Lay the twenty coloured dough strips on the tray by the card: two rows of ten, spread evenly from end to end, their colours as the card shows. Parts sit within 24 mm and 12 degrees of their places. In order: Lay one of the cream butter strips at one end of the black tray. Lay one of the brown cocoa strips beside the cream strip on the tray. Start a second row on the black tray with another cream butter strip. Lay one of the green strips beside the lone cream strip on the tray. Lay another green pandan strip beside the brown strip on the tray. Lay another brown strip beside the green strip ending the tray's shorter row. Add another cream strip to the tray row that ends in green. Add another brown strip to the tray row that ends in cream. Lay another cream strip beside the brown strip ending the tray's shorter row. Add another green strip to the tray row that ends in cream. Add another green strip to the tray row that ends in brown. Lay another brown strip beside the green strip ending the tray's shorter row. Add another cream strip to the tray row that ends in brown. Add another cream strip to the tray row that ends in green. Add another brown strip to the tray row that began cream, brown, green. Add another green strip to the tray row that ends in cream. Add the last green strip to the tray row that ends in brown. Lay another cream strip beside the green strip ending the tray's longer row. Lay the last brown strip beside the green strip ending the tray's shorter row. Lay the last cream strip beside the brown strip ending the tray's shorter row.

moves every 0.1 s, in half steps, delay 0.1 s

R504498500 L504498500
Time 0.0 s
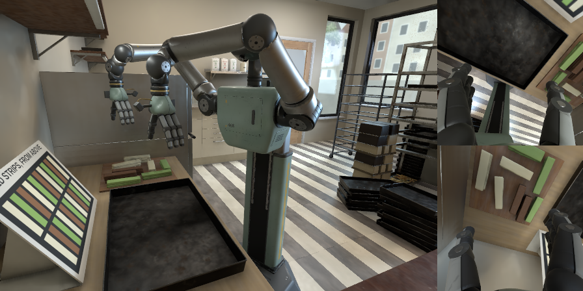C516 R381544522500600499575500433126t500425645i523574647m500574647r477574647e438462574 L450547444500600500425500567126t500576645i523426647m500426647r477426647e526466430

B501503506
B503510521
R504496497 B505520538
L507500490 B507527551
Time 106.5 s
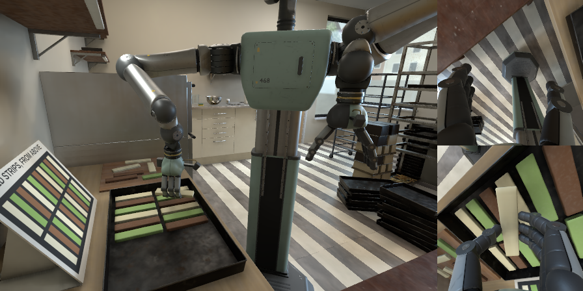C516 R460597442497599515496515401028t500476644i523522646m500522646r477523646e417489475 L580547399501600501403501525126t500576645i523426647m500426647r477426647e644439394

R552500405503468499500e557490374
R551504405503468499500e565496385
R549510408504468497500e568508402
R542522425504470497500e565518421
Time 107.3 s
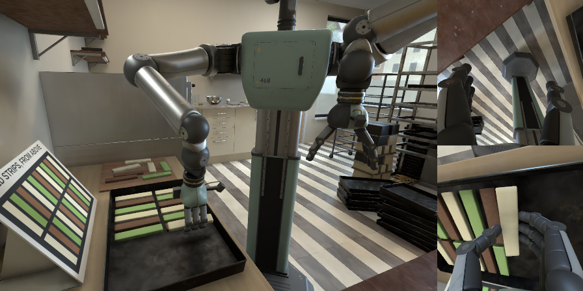C516 R479603408491598519538521410028t500477644i523522646m500522646r477523646e440492435 L580547399501600501403500525126t500576645i523426647m500426647r477426647e645439394

hold
hold
hold
R500510500t500502500m500498500
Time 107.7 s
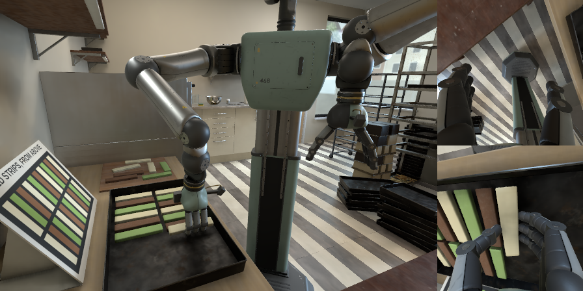C516 R479605407492598519539521410028t500477644i523522646m500522646r477523646e441493435 L580547399501600501403500525126t500576645i523426647m500426647r477426647e645439394

R500522500t500501500i500499500m500499500
R502518501t500499500i500501500m500501500r500501500
R502508501498500499500
R502500501t500499500i500502500m500501500r500502500
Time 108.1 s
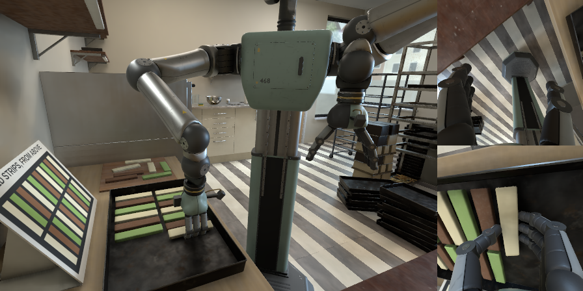C516 R479609407492598519539521410029t500476645i523523646m500523647r477523646e442496435 L580547399501600501403500525126t500576645i523426647m500426647r477426647e645439394

R502492501t500499500m500501500
R502478501500502500500t500497500i500503500m500504500r500504500
R496464507500508500500t500493500i500507500m500508500r500507500
R483452534497518501500t500493500
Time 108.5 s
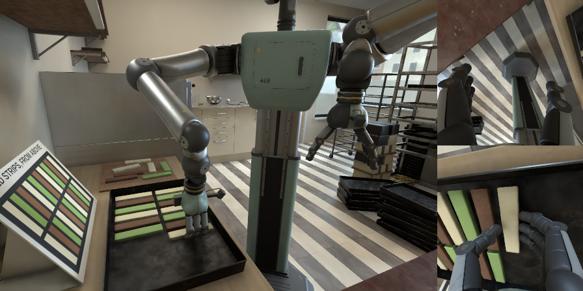C516 R479607407492598519538520410031t500475645i523524646m500524647r477525646e441495435 L580547399501600501403500525126t500576645i523426647m500426647r477426647e645439394

R467446564496526503500
R457456586495532502500
R452474595496532500500e436482591
R450488598497532501500r500500501e442484596
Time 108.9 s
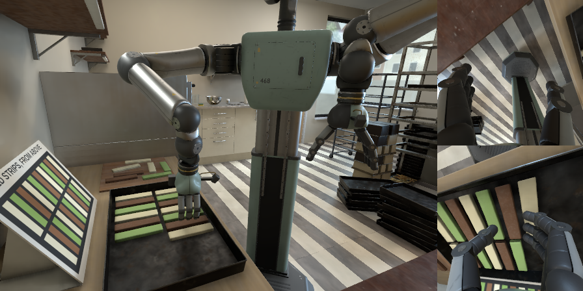C516 R473597419494598517521518404045t500468645i523531646m500531647r477531646e429489448 L580547399501600501403500525126t500576645i523426647m500426647r477426647e645439394

R451496596496532503500
R450498598496534503500
R450498598497532501500
R451498601497532501500
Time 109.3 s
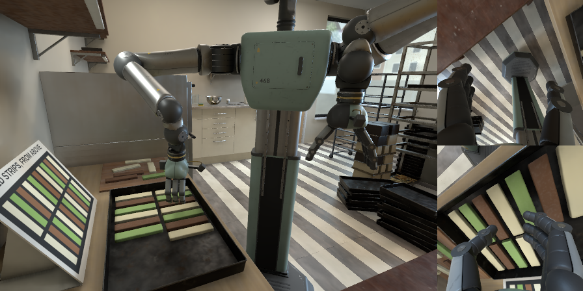C516 R462596439497599515497515401046t500468645i523531646m500531647r477531647e417487471 L580547399501600501403500525126t500576645i523426647m500426647r477426647e645439394

R451498601496532503500
R450498598496532503500
R451498596496532503500
R451498596496532503500
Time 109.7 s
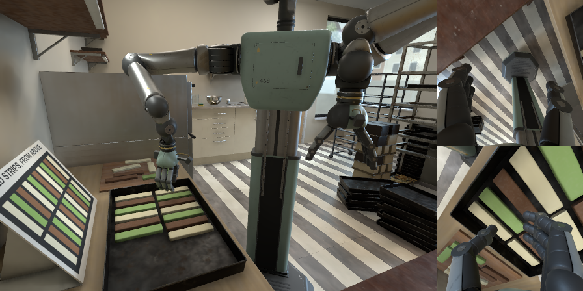C516 R450596461499599513473512405046t500468645i523531646m500531647r477531647e414485502 L580547399501600501403500525126t500576645i523426647m500426647r477426647e645439394

R451498596495534502500
R452498595495532502500e548478634
R450498598496532503500
R451498596496532503500
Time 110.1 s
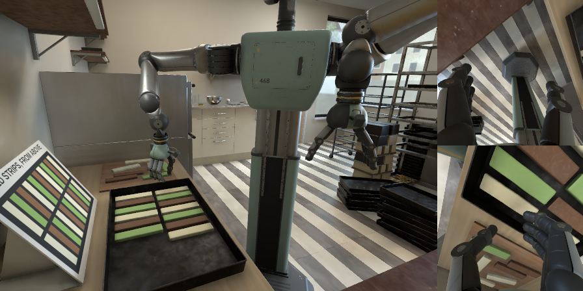C516 R439595482501600509450508414046t500468645i523531646m500531647r477531647e421479533 L580547399501600501403501525126t500576645i523426647m500426647r477426647e645439394

R451498596496532503500
R451500596496532503500e568478586
R450500598496534503500
R452500595495532502500
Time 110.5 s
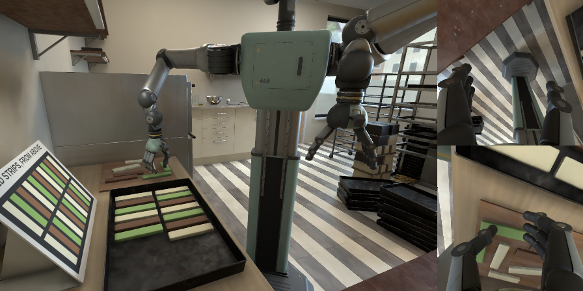C516 R427596504501600506430505429046t500468645i523531646m500531647r477531647e436474555 L580547399501600501403501525126t500576645i523426647m500426647r477426647e645439394

R450500598496532503500
R451504596496532503500e547492540
R450510594496532503500e538504531
R459522580496528503500e524514519
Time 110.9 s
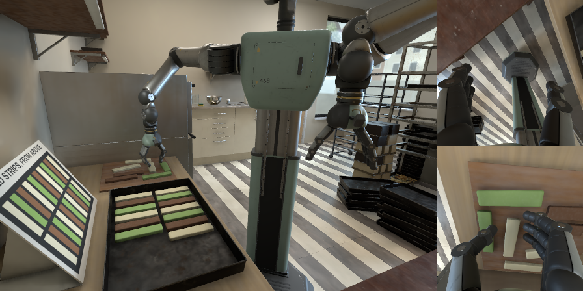C516 R416596525501600503414502448046t500468645i523531646m500531647r477531647e447471565 L580547399501600501403501525126t500576645i523426647m500426647r477426647e645439394

R467530564496524503500
R482530540499516502500
R495524515499508502500
R501512503
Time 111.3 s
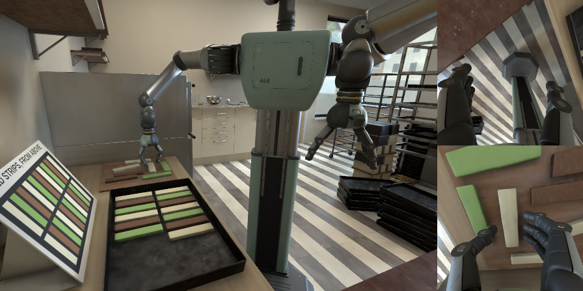C516 R408602539500600500407500464046t500468645i523531646m500531647r477531647e450475568 L580547399501600501403501525126t500576645i523426647m500426647r477426647e645439394

hold
R504498500
hold
R504500502t500502500i500499500m500498500r500498500
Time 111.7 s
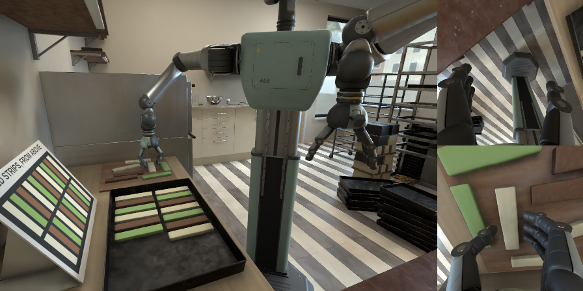C516 R408604539500600500406500465046t500468645i523531646m500531647r477531647e450476568 L580547399501600501403501525126t500576645i523426647m500426647r477426647e645439394

R503510504500498500500t500505500i500496500m500495500r500494500
R504520504500494500500
R504520504t500505500i500496500m500495500r500494500
R503516504t500505500i500496500m500495500r500494500
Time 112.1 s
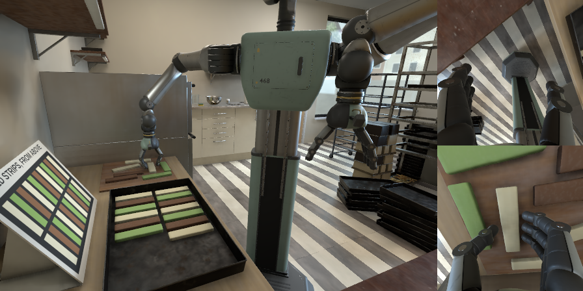C516 R409607540500600500407500464039t500471645i523528646m500528647r477527647e449477567 L580547399501600501403501525126t500576645i523426647m500426647r477426647e645439394

Rt500505500i500496500m500495500r500494500
Rt500505500i500496500m500495500r500494500
Rt500499500i500496501m500499500r500499500
Ri500496501
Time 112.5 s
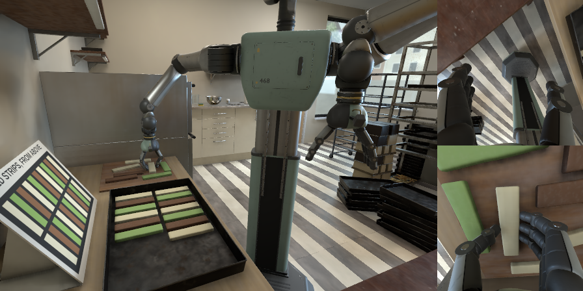C516 R409609540500600500407500463031t500474645i523524646m500523647r477523647e449478567 L580547399501600501403501525126t500576645i523426647m500426647r477426647e645439394

R504502502t500503499i500500499m500498499r500498499
Rt500507498i500500499m500497499r500496499
Rr500497499
R504498502t500506499
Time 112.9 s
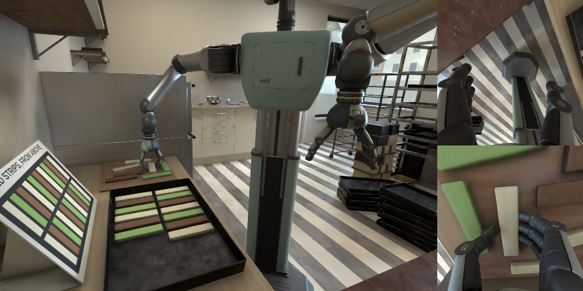C516 R409609540500600500407500463031t500474645i523523646m500522646r477522647e449479567 L580547399501600501403501525126t500576645i523426647m500426647r477426647e645439394

R504484500500496500500i500499500
R505466491502492501500
R512452463503484499500
R518446433504474497500
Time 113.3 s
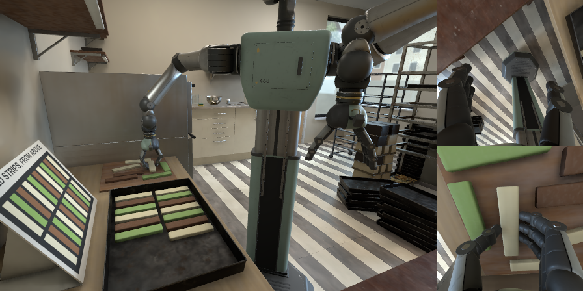C516 R409606539499600501408500460028t500476645i523524646m500522646r477522646e449476567 L580547399501600501403501525126t500576645i523426647m500426647r477426647e645439394

R523458411504470497500e472486477
R526478401504470497500
R526490396505468498500
R527494397505468498500
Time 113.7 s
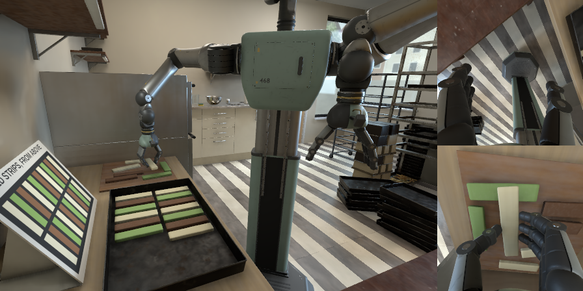C516 R414597518501600504421503439028t500477645i523524646m500522646r477522646e440473559 L580547399501600501403501525126t500576645i523426647m500426647r477426647e644439394

R528496396504468497500t500503499i500498499m500496499e440518433
R528498396504468497500e440526427
R526498395504468497500
R526498395504468497500
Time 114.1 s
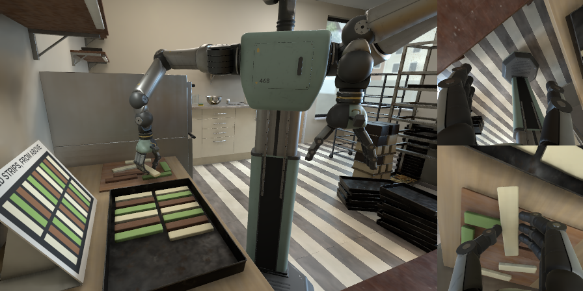C516 R419597497501600507436506424027t500477645i523523646m500522646r477522646e430476547 L580547399501600501403501525126t500576645i523426647m500426647r477426647e645439394

R528498396503468499500
R527498395503468499500
R528498396505470498500
R528498396505470498500
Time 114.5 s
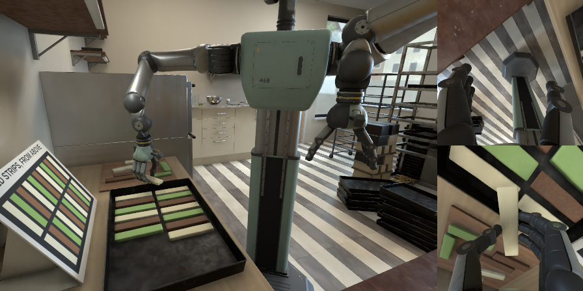C516 R424597474500599510456509411027t500477645i523523646m500522646r477521646e418480525 L580547399501600501403501525126t500576645i523426647m500426647r477426647e645439394

R527498395503468499500
R527498395503468499500
R527498397505468498500e499510374
R527498395505468498500e508504374
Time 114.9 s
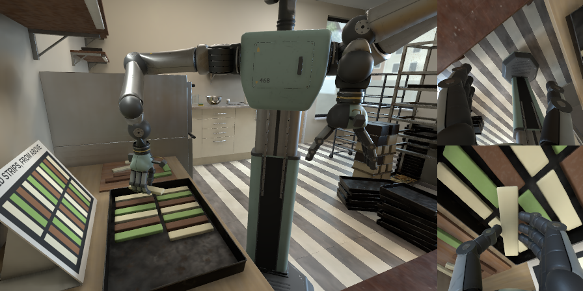C516 R430597450499599513479513403027t500477645i523523646m500522646r477521646e414484499 L580547399501600501403501525126t500576645i523426647m500426647r477426647e645439394

R525496394503468499500e518508381
R527498397503468499500e526506387
R527498393503468499500
R527500395503468499500
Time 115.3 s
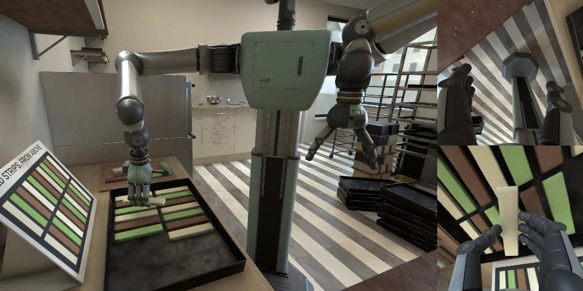C516 R437597424496599516506517402027t500477645i523523646m500522646r477521646e419486466 L580547399501600501403501525126t500576645i523426647m500426647r477426647e645439394

R527504397503468499500
R526510399503470499500
R523520411503472499500
R517528430503476499500e561518419
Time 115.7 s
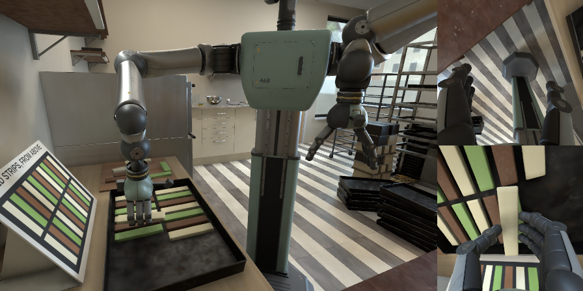C516 R441598403493598518526519405027t500477645i523523646m500522646r477521646e427488450 L580547399501600501403501525126t500576645i523426647m500426647r477426647e645439394

R511530461502484501500
R505522485500492500500
R501514503
hold
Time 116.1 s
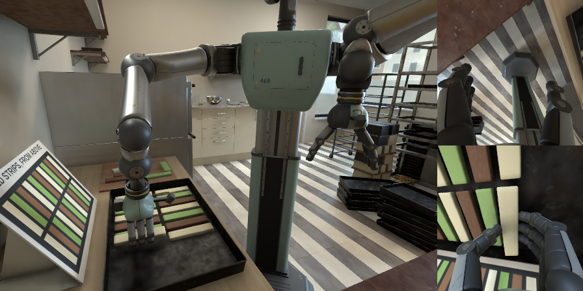C516 R444605393492598519539521410027t500477645i523523646m500522646r477521646e437492439 L580547399501600501403500525126t500576645i523426647m500426647r477426647e645439394

R499498502
hold
R502500501500498500500t500502499i500499500m500498499r500498500
R502510501500496500500t500501500i500499500m500499500r500499500
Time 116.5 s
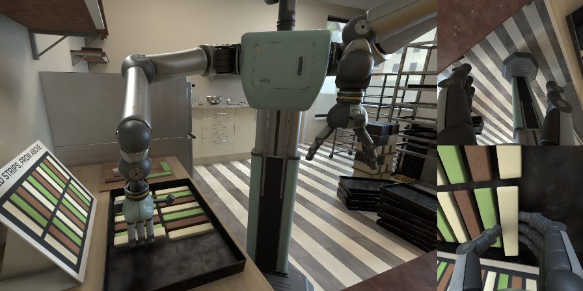C516 R444605393492598519538521410027t500477645i523523646m500522646r477521646e437492439 L580547399501600501403501525126t500576645i523426647m500426647r477426647e645439394

R499518502500496500500t500499500i500501500m500501500r500501500
R499516502500496500500
R500508500t500499500i500502500m500501500r500502500
R503498499t500499500m500501500
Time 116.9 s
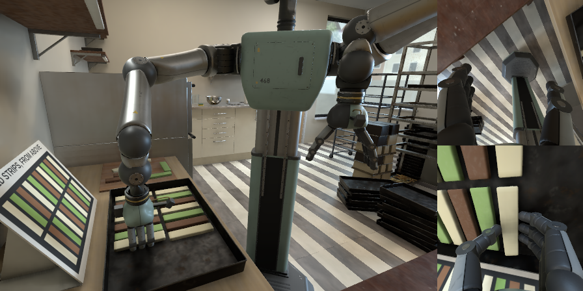C516 R444609393492598519541521411029t500476645i523523646m500522646r477522647e438494438 L580547399501600501403501525126t500576645i523426647m500426647r477426647e645439394

R503490499t500497500i500503500m500504500r500504500
R501478503t500494500i500505500m500506500r500506500
R496468512
R481460537498500499500t500496500i500503501
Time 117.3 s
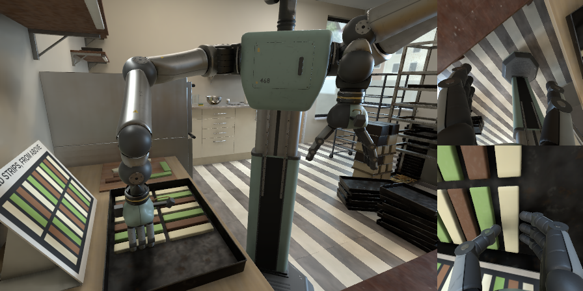C516 R444607393491598519541521411035t500473645i523526646m500525646r477525646e437493438 L580547399501600501403500525126t500576645i523426647m500426647r477426647e645439394

R466456568496500498500
R457468586495500497500
R452482595495502497500
R450490598497502496500e451482596
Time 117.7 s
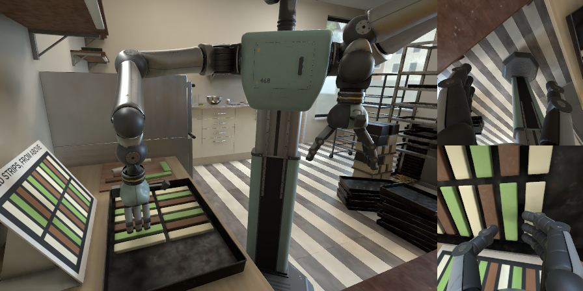C516 R437599405492598516542518411042t500470645i523529647m500529646r477529646e426487452 L580547399501600501403500525126t500576645i523426647m500426647r477426647e645439394

R452496595497500496500e461484595
R451498592496500498500e467488600
R449498595496500498500e473492605
R451498596495500497500e481492605
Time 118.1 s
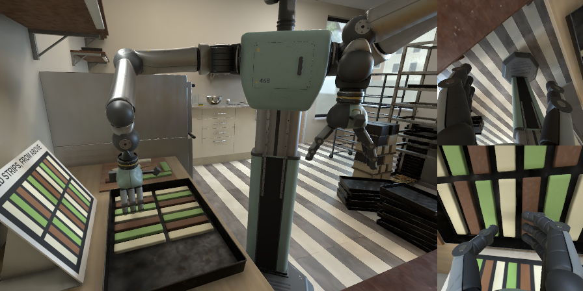C516 R426598425494599513541514410042t500469645i523529647m500529646r477529646e416484475 L580547399501600501403500525126t500576645i523426647m500426647r477426647e645439394

R451498596
R453498593496500498500
R450496594495500497500
R450498594
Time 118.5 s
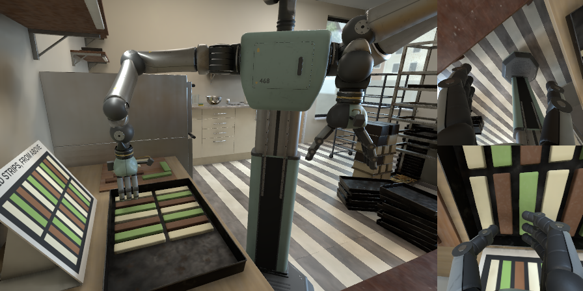C516 R414598446496599510542511410042t500469645i523529647m500529646r477529646e413483499 L580547399501600501403501525126t500576645i523426647m500426647r477426647e645439394

R453498593496500500500
R452498595496500500500
R451498596495500497500
R449498595495500497500
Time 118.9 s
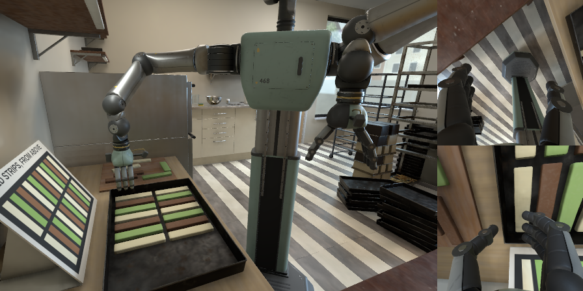C516 R402598469497600506542506409042t500469645i523529647m500529646r477529646e419482526 L580547399501600501403501525126t500576645i523426647m500426647r477426647e645439394

R450498594496500500500
R450502594496502500500
R452506590496502498500e523500543
R458512582496500498500
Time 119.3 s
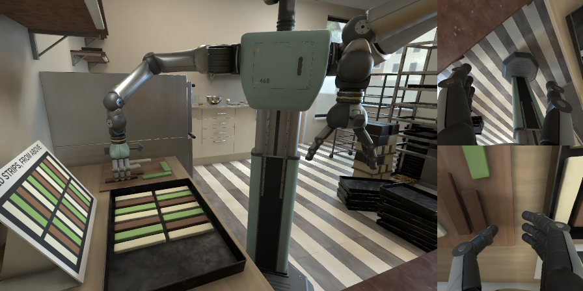C516 R392598487499600502542503409042t500469645i523529647m500529646r477529646e423480536 L580547399501600501403501525126t500576645i523426647m500426647r477426647e645439394

R467516564
R481520542498500499500
R492518516
R497510505499500502500
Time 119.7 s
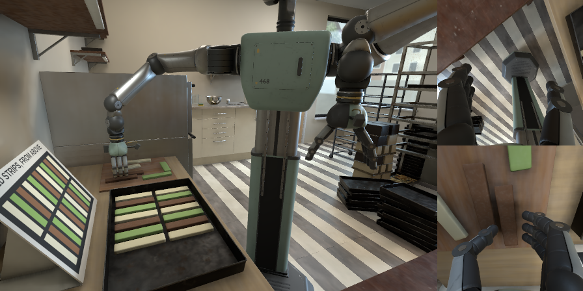C516 R384602501500600500542500409042t500469645i523529647m500529646r477529646e425481540 L580547399501600501403501525126t500576645i523426647m500426647r477426647e645439394

R502502501
hold
hold
R509504496500496500500
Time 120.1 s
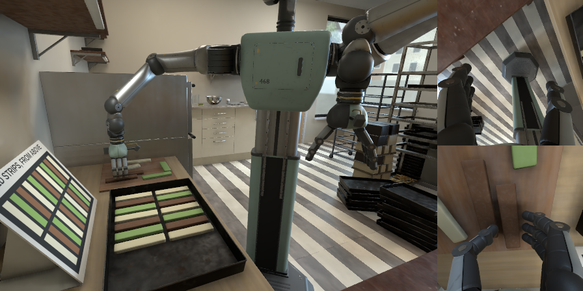C516 R383604502500600500542500409042t500469645i523529647m500529646r477529646e425481539 L580547399501600501403501525126t500576645i523426647m500426647r477426647e645439394

R513510491500492500500
R510510494
R504506500
R499502506e492496489
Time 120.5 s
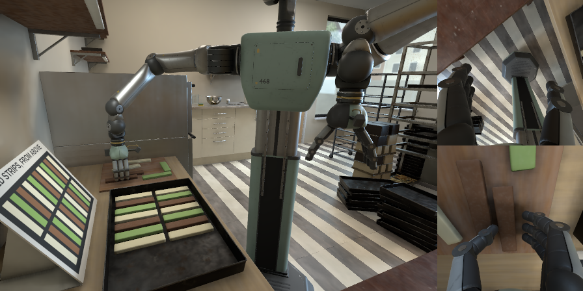C516 R385606501500600500545500411042t500469645i523529647m500529646r477529646e424481538 L580547399501600501403501525126t500576645i523426647m500426647r477426647e645439394

R497500510500500500500e495488488
R498498513e496492494
R496498512
R499502506
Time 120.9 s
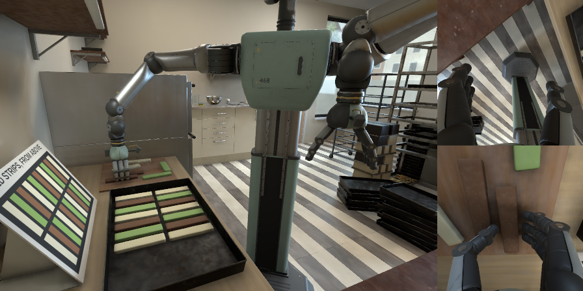C516 R384607502500600500545500411041t500470645i523529647m500529646r477529646e423479537 L580547399501600501403501525126t500576645i523426647m500426647r477426647e645439394

R502504501
R504506496
R505508494
hold
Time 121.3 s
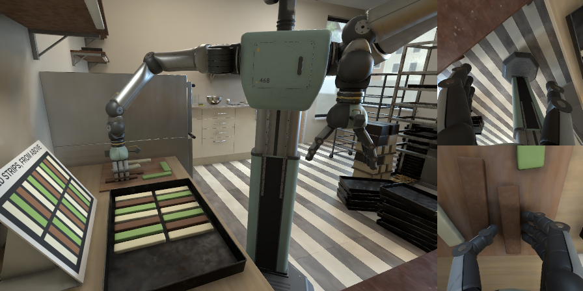C516 R384608502500600500545500411042t500470645i523529647m500529646r477529646e423480536 L580547399501600501403501525126t500576645i523426647m500426647r477426647e645439394

R504500502
hold
hold
R501500503t500503500i500496500m500497500r500497500e496494491
R501500503t500505500i500495500m500495500r500495500e495492488
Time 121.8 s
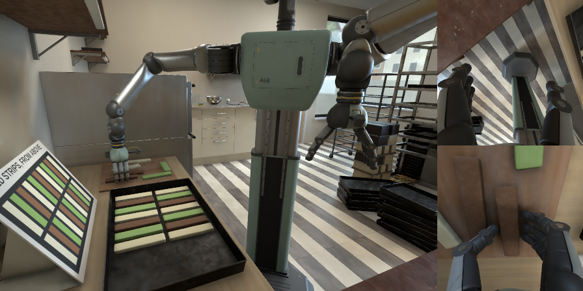C516 R384609502500600500545500411042t500470645i523529647m500529646r477528646e422479535 L580547399501600501403501525126t500576645i523426647m500426647r477426647e645439394

R503500504e494494490
R501500503t500505500i500495500m500496500r500495500
Rt500505500i500495500m500496500r500495500
Rt500505500i500495500m500496500
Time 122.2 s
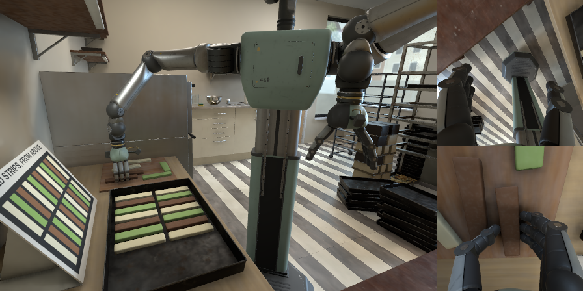C516 R384609502500600500545500411033t500474645i523525647m500524646r477524646e422478534 L580547399501600501403501525126t500576645i523426647m500426647r477426647e644439393

Rt500499500i500495500m500500501r500501500
Rt500503499i500499500m500499500r500499500
Rt500505498i500499499m500499499
Rr500498499
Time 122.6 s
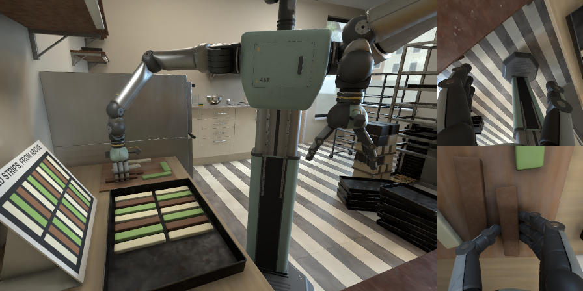C516 R384609502500600500545500411031t500474645i523523647m500523647r477523647e422478534 L580547399501600501403501525126t500576645i523426647m500426647r477426647e644439393

Ri500498499m500498499r500497499
R502498501t500504499
R503484499
R505468494502500501500
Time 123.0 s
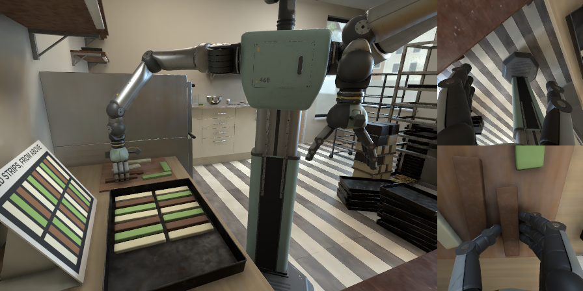C516 R384608502500600500545500411029t500476644i523523646m500523646r477522646e422478535 L580547399501600501403501525126t500576645i523426647m500426647r477426647e644439393

R520452470
R536446442504502502500
R546458418505502503500
R551476409
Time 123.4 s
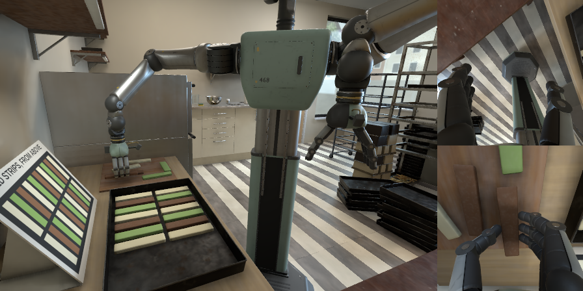C516 R388600495499600501544501410029t500476644i523523646m500523646r477522646e423476537 L580547400501600501403501525126t500576645i523426647m500426647r477426647e645439393

R553488404504500500500
R553494404505502503500
R552498407504502502500
R553498408504500502500
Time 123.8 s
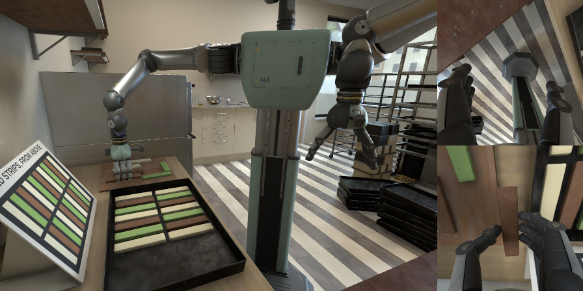C516 R399597475498600505544506410028t500476644i523523646m500522646r477522646e419479527 L580547399501600501403501525126t500576645i523426647m500426647r477426647e644439393

R555496405504500502500
R552496405504502502500
R552498405504502502500
R552498405504502502500
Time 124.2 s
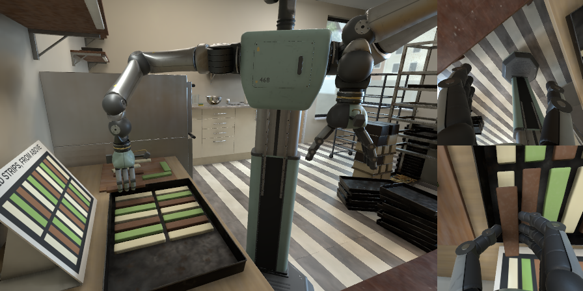C516 R412597451496600508542509410028t500476644i523523646m500522646r477522646e414484504 L580547399501600501403501525126t500576645i523426647m500426647r477426647e644439393

R554498406504500502500
R554498406504500502500e508512387
R551498407505502503500e516504380
R551496405
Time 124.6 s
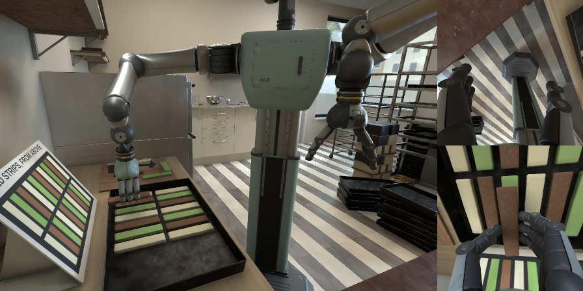C516 R422597433496599511542512410028t500476644i523523646m500522646r477522646e414486487 L580547399501600501403501525126t500576645i523426647m500426647r477426647e644439394

R555498405504500502500
R554498406505500503500
R551498407
R552500405503502504500
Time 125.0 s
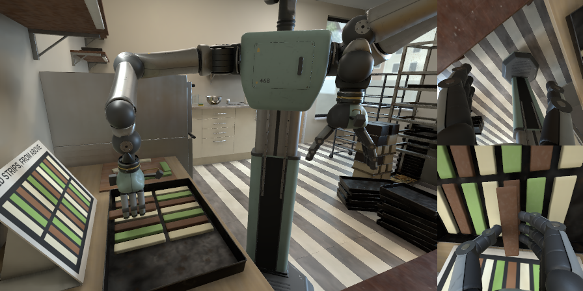C516 R433597412494599515541516410028t500476644i523523646m500522646r477522646e421488462 L580547399501600501403501525126t500576645i523426647m500426647r477426647e645439394

R554504406503502504500e569506394
R553510408504500502500e583496390
R542520421504500502500e585508404
R533528438e575524428
